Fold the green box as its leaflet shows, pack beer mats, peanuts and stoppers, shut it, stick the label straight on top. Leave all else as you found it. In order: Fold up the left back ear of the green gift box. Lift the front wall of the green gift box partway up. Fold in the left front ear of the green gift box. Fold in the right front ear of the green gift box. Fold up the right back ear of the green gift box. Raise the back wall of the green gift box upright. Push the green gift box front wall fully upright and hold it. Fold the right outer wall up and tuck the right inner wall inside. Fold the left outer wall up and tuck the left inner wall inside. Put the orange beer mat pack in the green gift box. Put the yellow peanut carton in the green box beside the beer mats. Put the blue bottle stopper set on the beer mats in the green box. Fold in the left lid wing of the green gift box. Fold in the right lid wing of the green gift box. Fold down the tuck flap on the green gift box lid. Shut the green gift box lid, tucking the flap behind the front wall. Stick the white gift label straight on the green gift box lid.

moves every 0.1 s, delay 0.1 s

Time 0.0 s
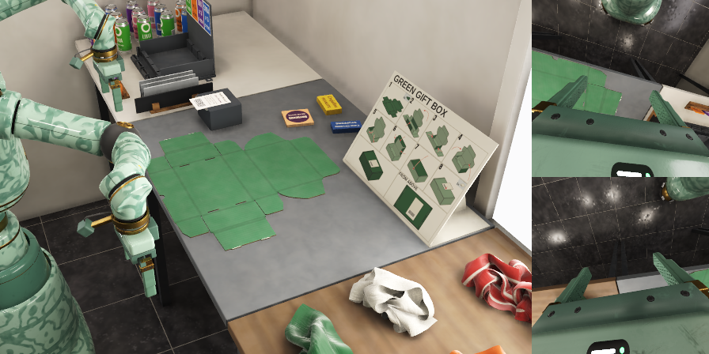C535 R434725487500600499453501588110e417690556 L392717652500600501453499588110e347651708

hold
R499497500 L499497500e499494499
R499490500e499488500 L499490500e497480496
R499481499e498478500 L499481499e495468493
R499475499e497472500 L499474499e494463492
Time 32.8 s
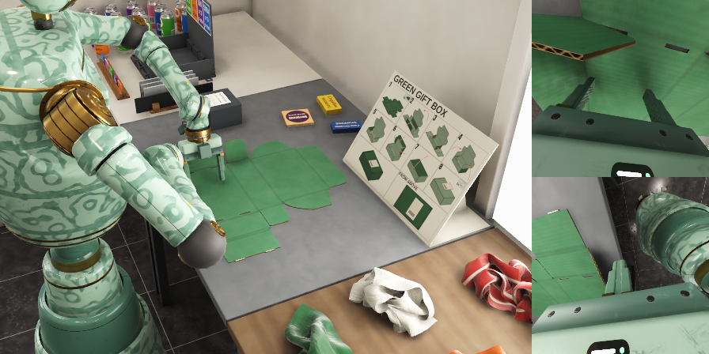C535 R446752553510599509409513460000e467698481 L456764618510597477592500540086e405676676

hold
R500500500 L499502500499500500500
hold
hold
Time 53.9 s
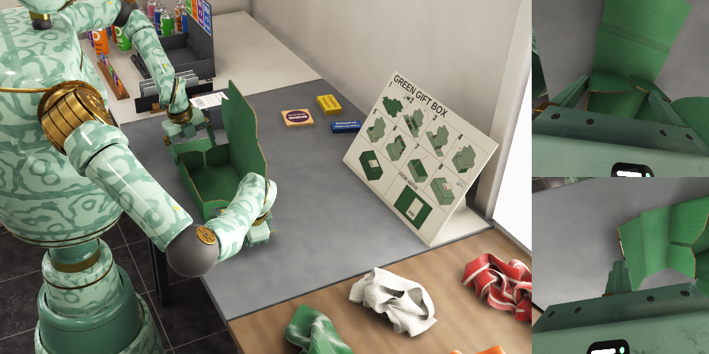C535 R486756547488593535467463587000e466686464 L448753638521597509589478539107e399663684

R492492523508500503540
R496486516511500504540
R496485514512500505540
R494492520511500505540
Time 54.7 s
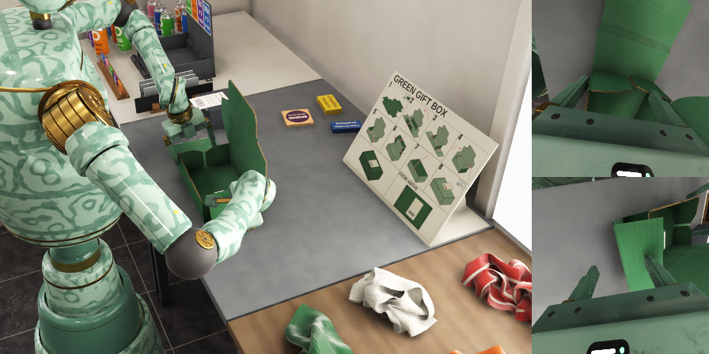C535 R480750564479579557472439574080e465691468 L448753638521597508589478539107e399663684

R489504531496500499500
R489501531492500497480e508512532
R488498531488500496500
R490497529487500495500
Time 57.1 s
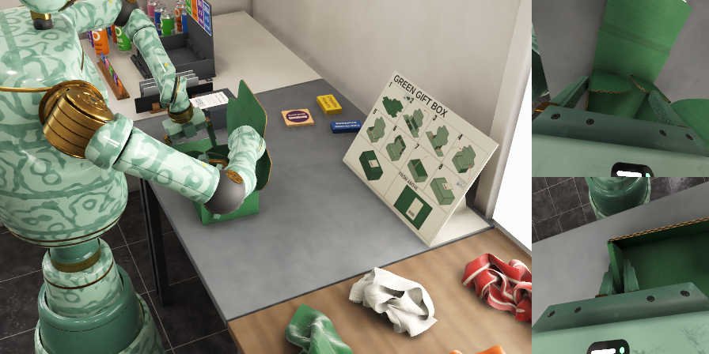C535 R464761577458590486466499594011e476694516 L448753638519598507590479539107e399662684

hold
R499501497499499502497 L499502500
hold
L499502500
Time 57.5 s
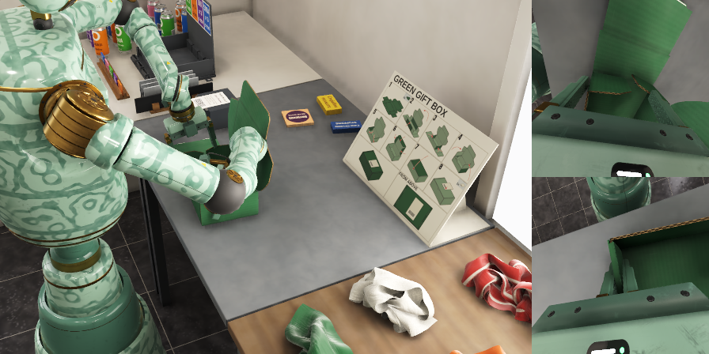C535 R464760576457589485467500594009e476694516 L448752638517598506590481539106e400662684

R499502498
R499506498
R499511498
R499515498
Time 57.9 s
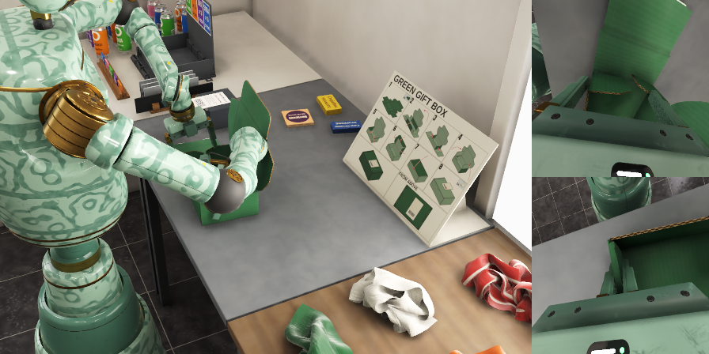C535 R464761576457589485467500594009e476694516 L448752638517598506590482539106e400662684

R500519498500499501500
R499519498
R499518498
hold
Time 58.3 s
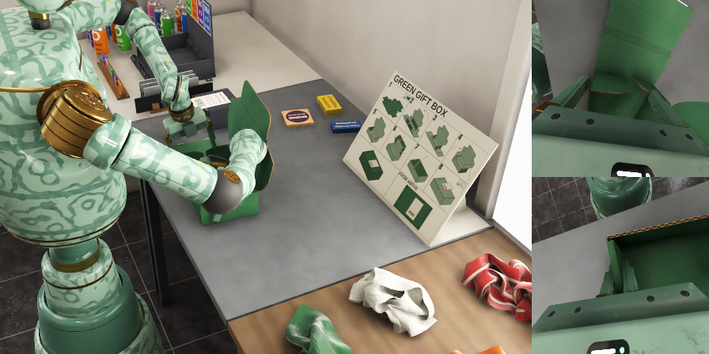C535 R464762576458589485467500594010e475694517 L448752638517598506590482539106e400662684

R498515498499499503508
hold
R497513497499499505500
hold
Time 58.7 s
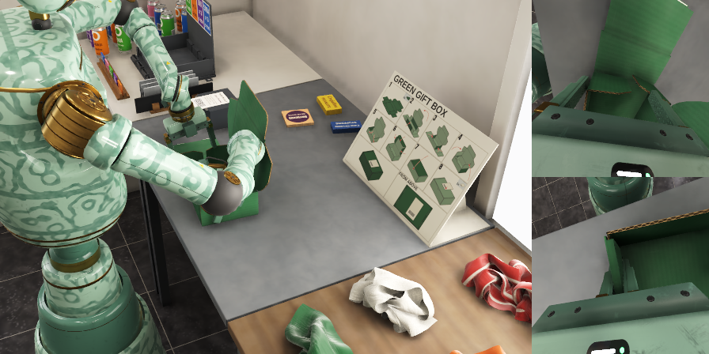C535 R465764576461591486466501594010e475695516 L448752638517598506590482539106e400662684

R496511497
hold
hold
R496511497498499507510
R496511497498499507504
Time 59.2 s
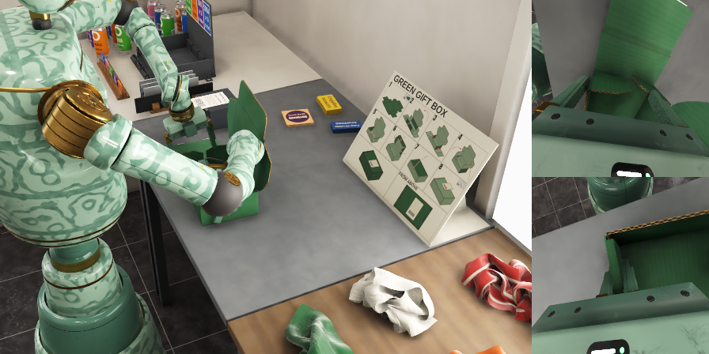C535 R465764576462591486466500594010e475695516 L448752638517598506590482539106e400662684

hold
hold
R497508497 L500499501500500501504
R499502498 L499494501
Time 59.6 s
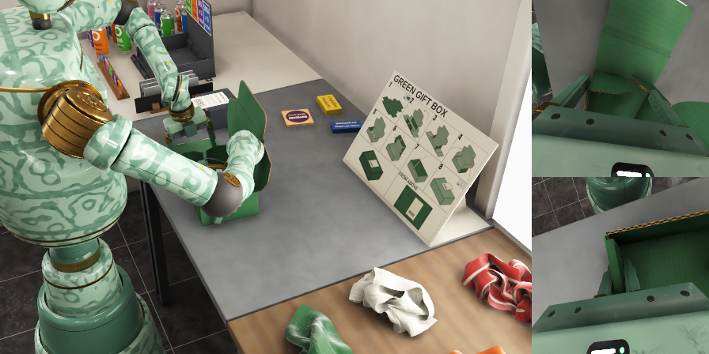C535 R465764577462592487466499594014e475695516 L448752638517598506590482539106e400662684

R500497500 L498486500
R501498500 L497476499
R499499499498500505486 L495474500499497500460
L492484505498490501460
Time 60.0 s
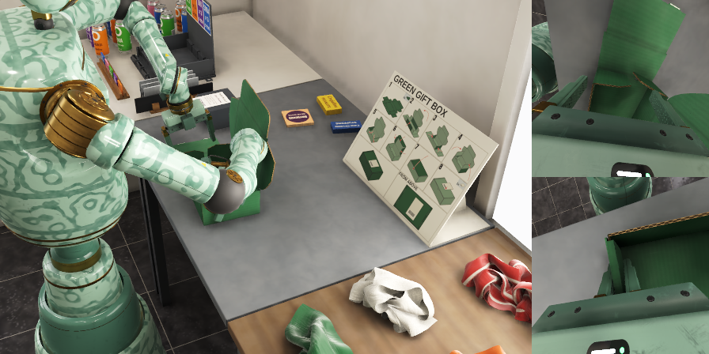C535 R465763577459590485465500594012e475694517 L447745638516598506590482540108e399658685

R500501496 L491496509498483502460
R503502490499498503500 L490501511498480502460
R506502483 L489501511498480501460
R507503480500498502500 L490501511498481501460
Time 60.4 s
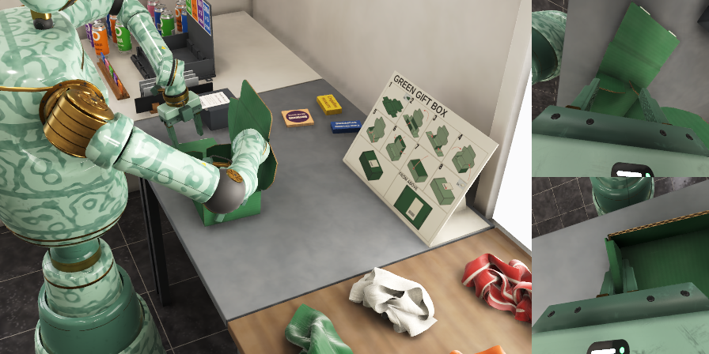C535 R466762575458589484464500593009e476694517 L443743642513599507578485561070e395656688

R507502480500498502500 L491501510498481501500
R507502480499498502500 L491502511498480502460
R507502480e499502487 L491503511497480502463
R507502480499498502500 L493504510497481501500
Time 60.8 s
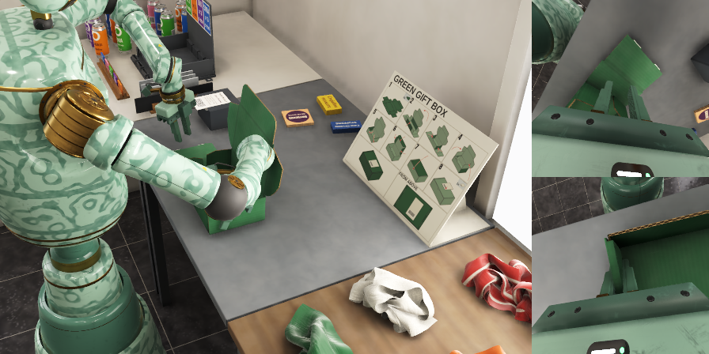C535 R470762567459589483461500592009e477693510 L439743647510599507558489581014e390656690

R507503482 L494505510498481501500
R504505487499499502500 L496506510498481501500
R502507492 L497508509498481502500
L498509509498480502500
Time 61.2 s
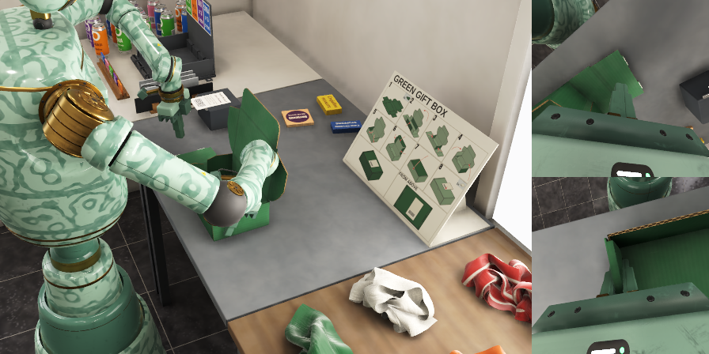C535 R472762562460590482458500591009e476693505 L436745651507600506533492594000e385656691

L499510509498480501500
L501511509497481501500e499502500
L501512509497481501500
L502512509498481501500
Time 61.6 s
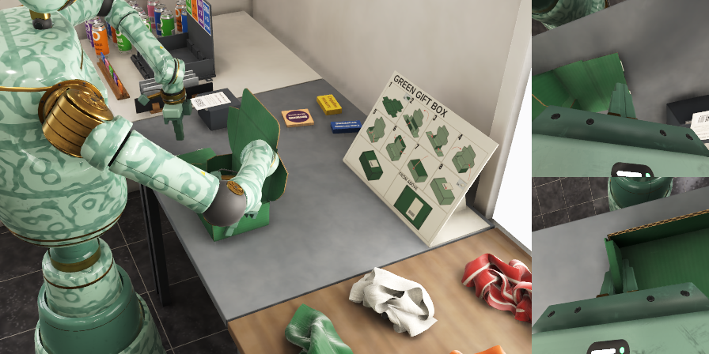C535 R472762562460590482458500591009e477693506 L435750655504600503505496600000e384658691

L501512509498480502500
L502512508498480502500
L502512509498481501500
L501512509497481501500
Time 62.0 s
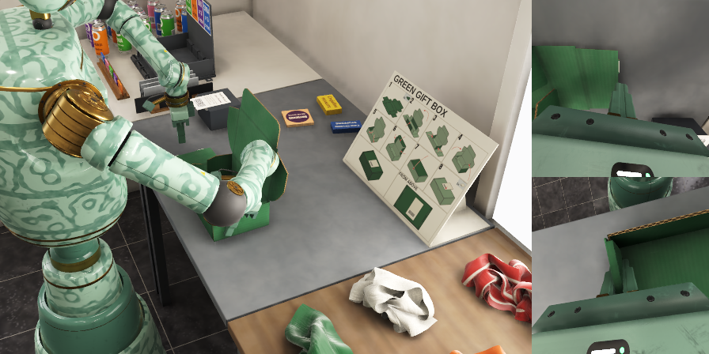C535 R472762562460590482458500591009e477693505 L436755659501600501476499597000e384660691

L501510508498484501500
L501506504499491501500
L501502501500497500500
L501500500
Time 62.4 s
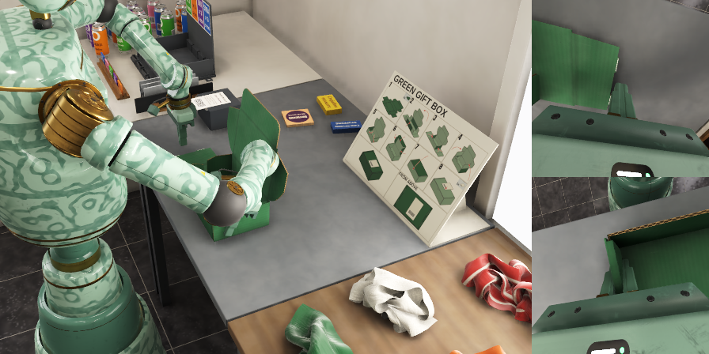C535 R472762562460590481458500591009e477693506 L436759661500600499458501591000e384662691

hold
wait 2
L501499499
hold
L501500499
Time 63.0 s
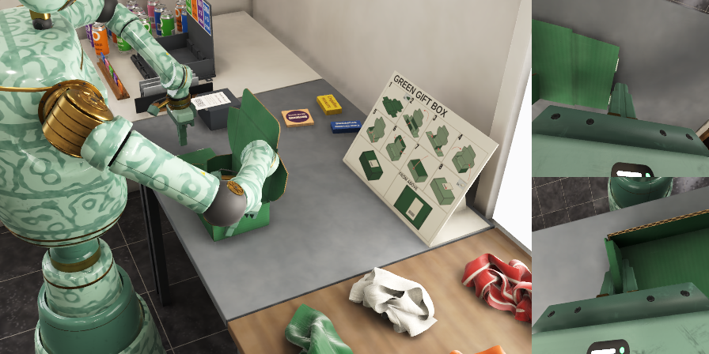C535 R472762562460590482458500591009e477693506 L436759661500600499458501591000e384662691

hold
hold
L503512500
L504524501
L503525500
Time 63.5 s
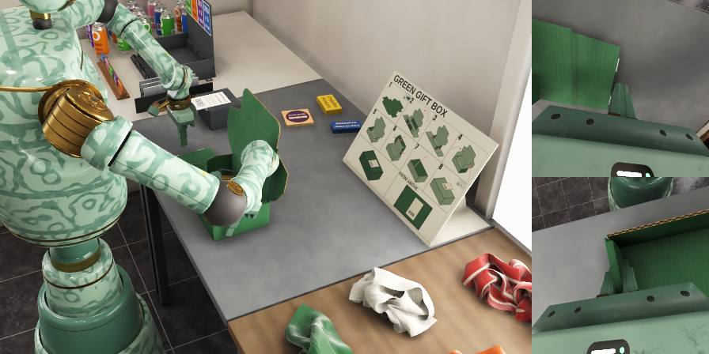C535 R472762562460590481458500591009e477693506 L436760661501600499458501591000e385663690

L503517498
L504507495
L505504491
L505500490
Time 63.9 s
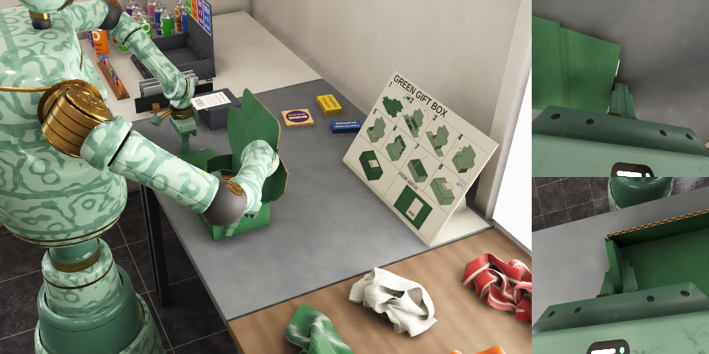C535 R472762562460590481458500591009e477693506 L437767661500600500458500591000e387667689

L504496492497500499500
L504489494491500496500
L503483493484500493500
L504481491481500491500
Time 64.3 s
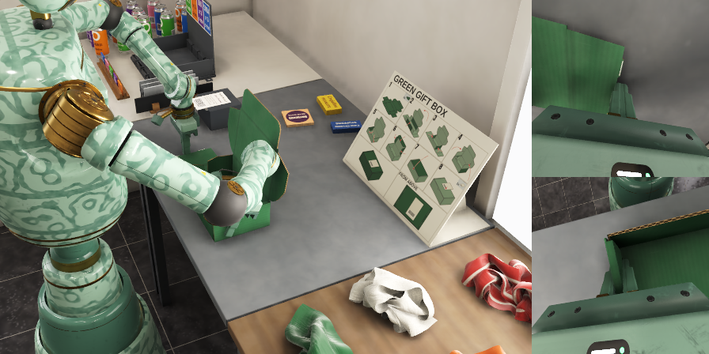C535 R473762561460590481458500591009e477693505 L438765659501600496458504591000e386666689

L505481489481500491500
L507482486481500491500
L509485484482500491500
L510491480488500494500
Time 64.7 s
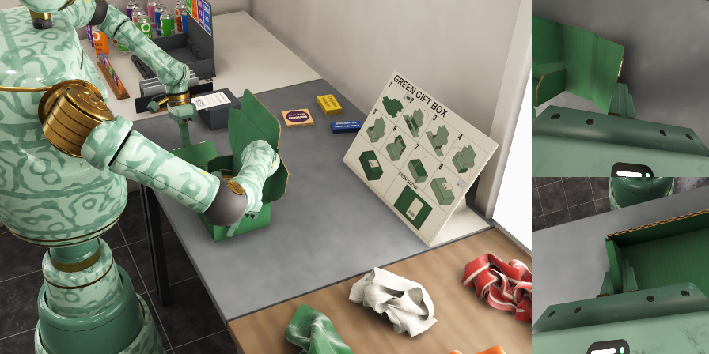C535 R473762561460590481458501591009e477693506 L439758656513595471460532586000e375665692

L510495479494500497540
L508489482493500497540
L506482489490500496540
L507485488489500495540e495500501
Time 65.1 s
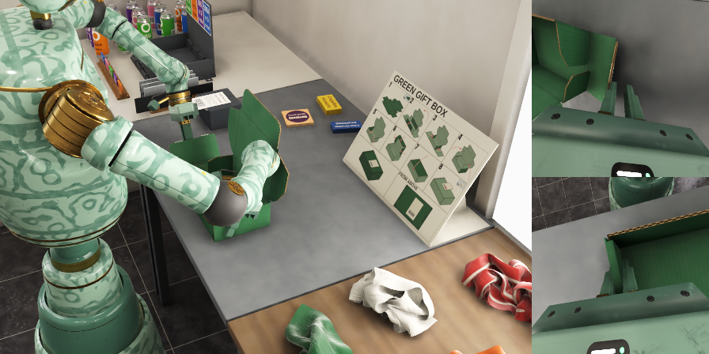C535 R473762561460590481458501591009e477693506 L442754649519589458463546581031e374666692

L510493481489500495540e501504499
L512499474491500496500
L513502471494500497500
L513505470
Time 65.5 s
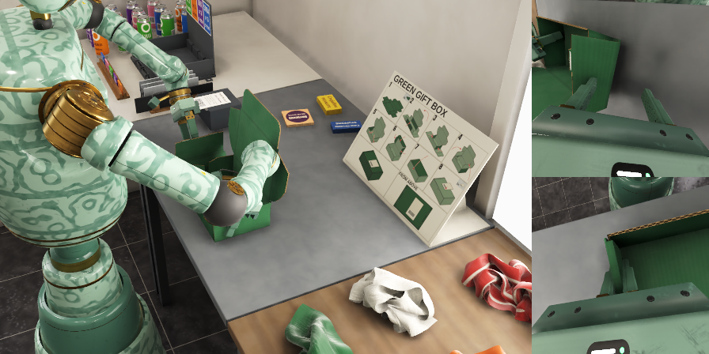C535 R473762561460590481458501591009e477693506 L446750642525580445466560572080e374668692

L513507470500500500496
L513504470504501502500
L513501469508501504480
L513498469511501506500
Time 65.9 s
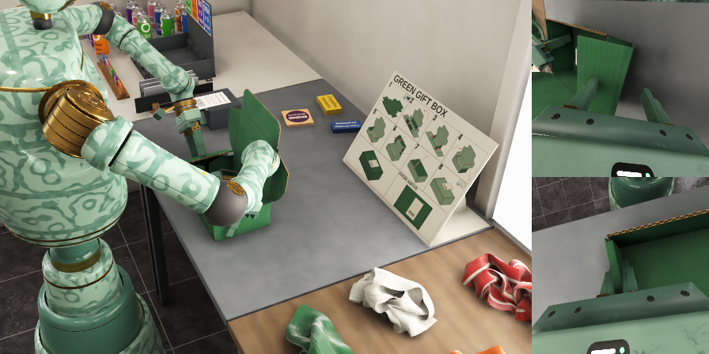C535 R473762561460590481458501591009e477693506 L451752629526579445467561572076e383671689

L512498471512500507500
L508498483509500504500
L503500494
hold
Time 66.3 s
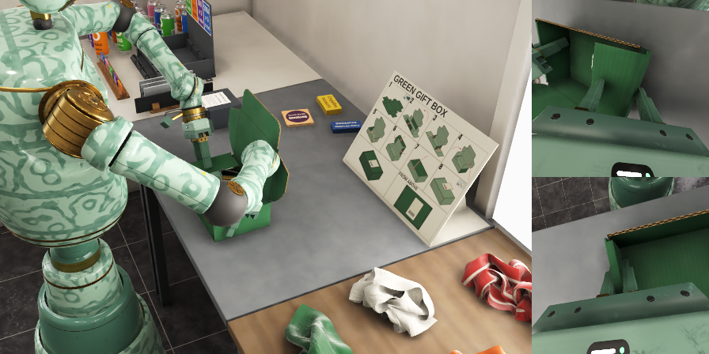C535 R473762561460590481458501591009e477693506 L456751619520588456463548580056e398667684

hold
L498504498505501505500e515493493
L496508497511501510497e527489486
L495509496514501512500
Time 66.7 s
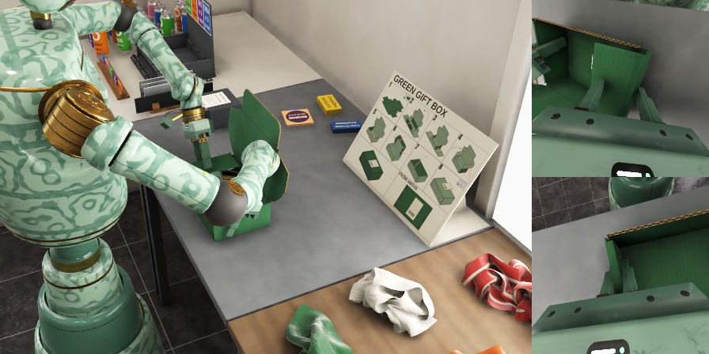C535 R473762561460589481458501591009e477693506 L456751618519589458463546581056e400665683

L494509497514501512495
L493511498513502513500
L492512498511502514500
L490514499508502515492
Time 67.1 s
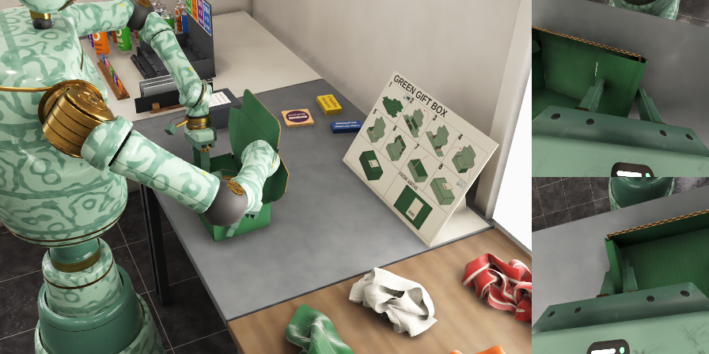C535 R473762561460589481458501591009e477693506 L454754617501598478458520589054e413662675

L489514501506502516488
L488513501502502517500
R498506498 L488511500499501518492
R498503498 L489507501496501517500
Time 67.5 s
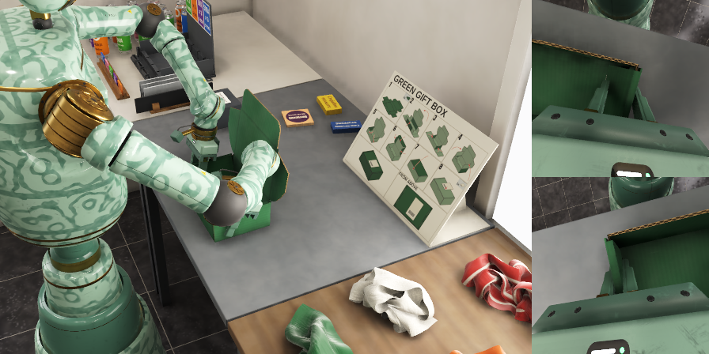C535 R473762561460589481458501591009e477693506 L449760617478597486458503591039e420664667

R497500498 L490503502494500515476
L492500504495500510500
L493501505
L496501502500500502500
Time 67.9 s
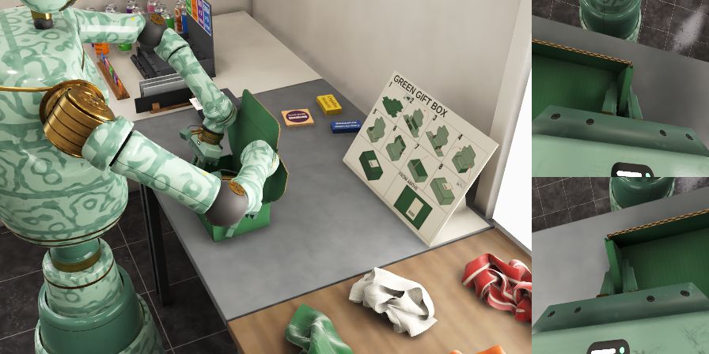C535 R473762561460589481458501591009e477693505 L446761617460589480458501591012e421669664

hold
L498502501499500500497
hold
L498503501
L498507501
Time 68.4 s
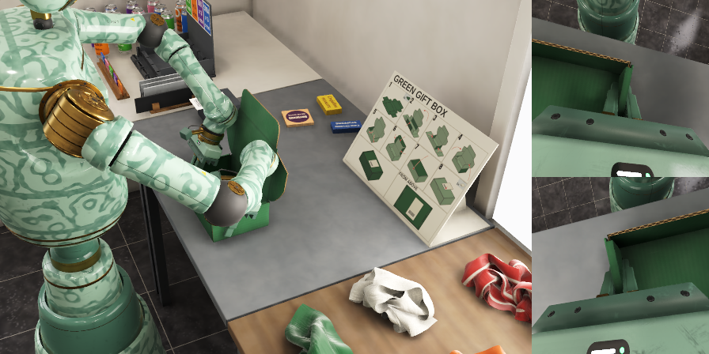C535 R472762561460589480458501591009e477693505 L445761618458589481458500591009e421669663

L498512501
L498517501
L498521501499500500508
R501500499 L498519501
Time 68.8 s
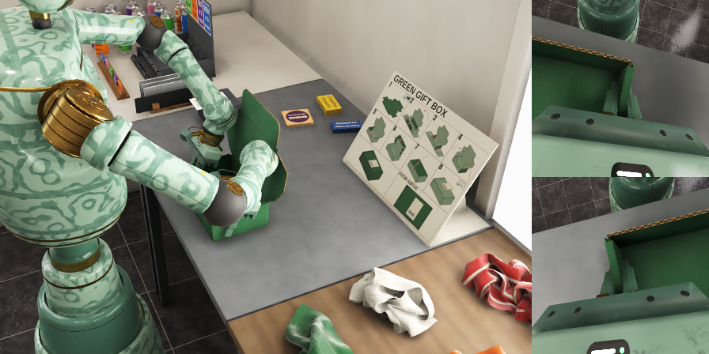C535 R472762561460589481458501591009e477693506 L445762618459589481458500591010e421670663

L497516501
hold
hold
hold
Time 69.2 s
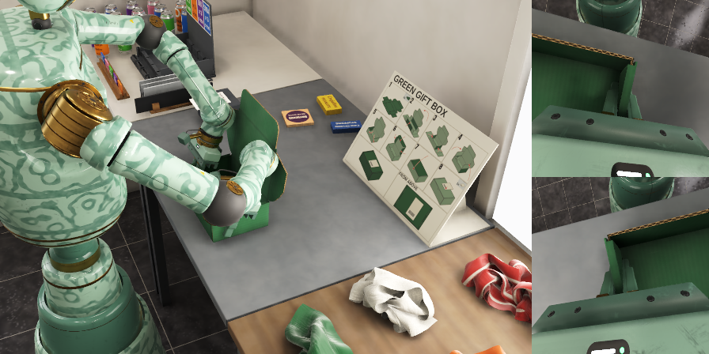C535 R472762561460589481458501591009e477693506 L446764618463591483458500591010e421670663

hold
R501500500500501503523 L498507500496500507522
R501498501500501502500 L501500500497500506500
R501490501503501496500 L501490501500500500500
R502481500506500490500 L500480501503500494500
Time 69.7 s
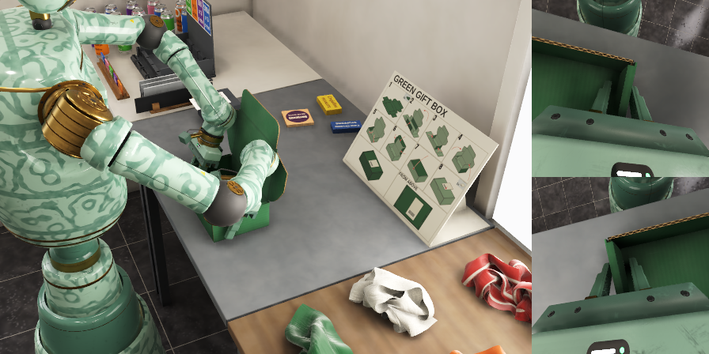C535 R472762561460590481458501591032e477693505 L447763618462591483458500591032e421670663

R500475499507500487500 L498472501505499489500
R499474497507500486500 L496471501505500487500
R499470492507501485500 L494468505506500486500
R500465486507501485500 L490464508506500485500
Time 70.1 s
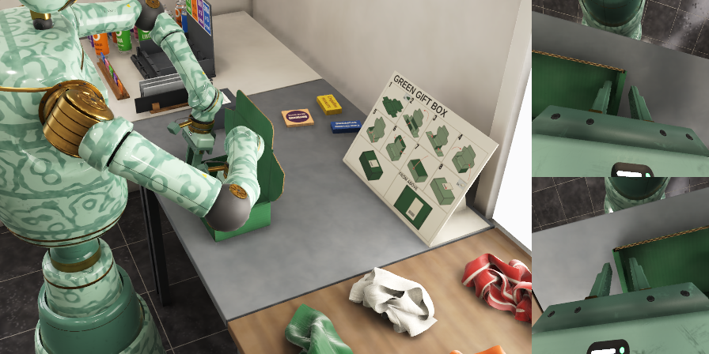C535 R473752561479597490458500591032e479689497 L446752619479597490458501591032e419659669

R499462482507500486500 L486461509506500485500e483459519
R498464482506500487500 L485464509506500486500
R498477488504500492500 L490477506504500492500
R499492496501500497500
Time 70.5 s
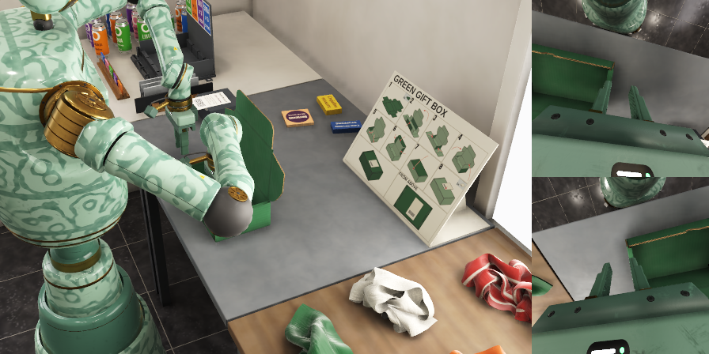C535 R472736554499600500459499591032e480681484 L441737623500600499458501591032e412644677

R501500500
hold
L500500499500500500500
hold
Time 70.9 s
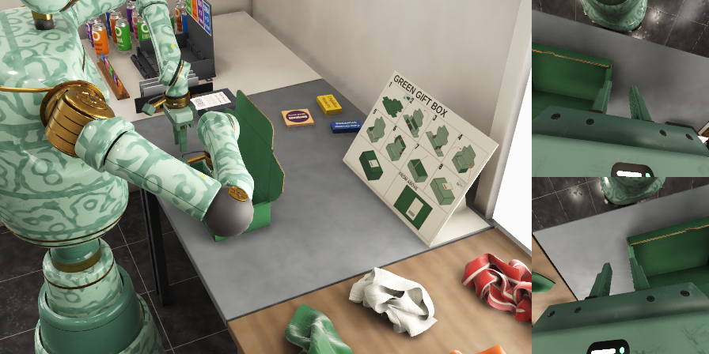C535 R472736554500600500459500591032e480679482 L441736623500600499458501591032e411642677

R499500499
R499500499
hold
hold
R506495482 L499500520500499500540
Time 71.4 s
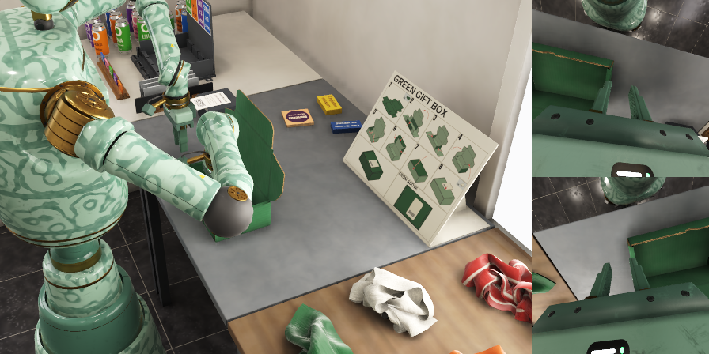C535 R472736554500600500459500591032e480679482 L441736623500600499458501591032e412642677

R513491465 L500501540500497500540e468505524
R515489457 L500501550500496500540e460510527
R515490457500499500500 L500502550501496500540e464509521
R516490457 L501502549501496500536
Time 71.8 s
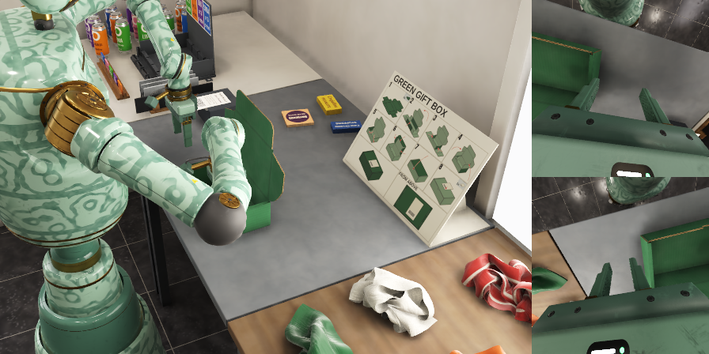C535 R476733544500600500459500591032e476674470 L441737634500600499456501590072e401644685

R516490457 L501502549500496500500
R516490457 L501502549500496499500e469508512
R515490460 L501502549501497499500e471511510
R509494474 L500502549501497500500
